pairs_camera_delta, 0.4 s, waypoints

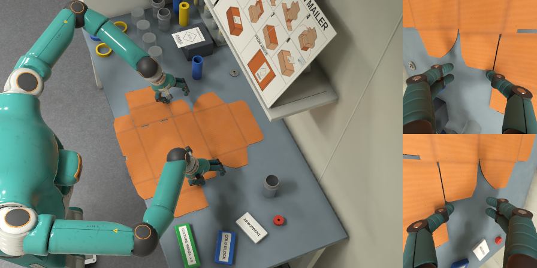R 33 147 1828, 44 30 84, 81 -54 -23, 59, tips 0 -38 145, 12 38 147, -12 38 147. L -97 -145 2006, 37 35 86, -86 47 17, 59, tips 0 39 146, 12 -38 146, -12 -38 146. Base. Camera 1662, 4 -53 -85

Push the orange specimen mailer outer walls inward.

R: position x=-8 y=+8 z=-2 rotation rx=-0.2 ry=-0.1 rz=+0.1 grip=+7 thumb thumb_x=+0 thumb_y=-7 thumb_z=+1 index index_x=+0 index_y=+0 index_z=+0 middle middle_x=+0 middle_y=+0 middle_z=+0 | L: position x=-8 y=+6 z=-1 rotation rx=-0.9 ry=-0.3 rz=-1.0 grip=+6 thumb thumb_x=+0 thumb_y=+5 thumb_z=+0 index index_x=+0 index_y=+0 index_z=+0 middle middle_x=+0 middle_y=+0 middle_z=+0 | base forward=+0 left=+0 turn_left=+0.0
